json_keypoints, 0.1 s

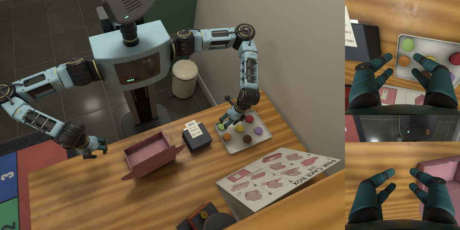R 340 -287 941, 0 14 -99, 0 99 14, 29, tips 18 -23 131, 19 23 132, -19 23 131, -19 -23 132. L 418 352 905, 2 -14 -99, -14 98 -15, 41, tips 19 29 131, 19 -29 131, -19 -29 131, -19 29 131. Base. Camera 701 -85 1795, -42 18 -89, 37 93 2
{"right": {"points": [340.4, -303.8, 1060.1, 340.2, -311.9, 937.9, 340.0, -263.1, 944.6], "thumb": [18.4, -23.0, 131.0], "index": [18.6, 22.5, 131.5], "middle": [-18.6, 22.8, 131.3], "ring": [-18.6, -23.0, 131.6]}, "left": {"points": [416.4, 369.1, 1023.7, 414.0, 381.8, 900.5, 422.7, 321.7, 909.5], "thumb": [18.7, 29.0, 130.8], "index": [18.6, -28.5, 131.1], "middle": [-18.6, -29.1, 130.7], "ring": [-18.6, 28.6, 130.7]}, "base": [0.0, 0.0, 0.000]}

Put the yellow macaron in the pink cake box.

{"right": {"points": [340.6, -304.0, 1060.0, 340.4, -311.9, 937.8, 340.2, -263.5, 944.4], "index": [18.6, 22.6, 131.5], "middle": [-18.6, 22.7, 131.2], "ring": [-18.6, -23.1, 131.5]}, "left": {"points": [435.8, 439.5, 1015.7, 434.5, 450.1, 892.1, 442.6, 389.3, 902.5], "index": [18.6, -29.5, 130.9], "middle": [-18.6, -29.5, 131.1], "ring": [-18.6, 28.7, 130.6]}}
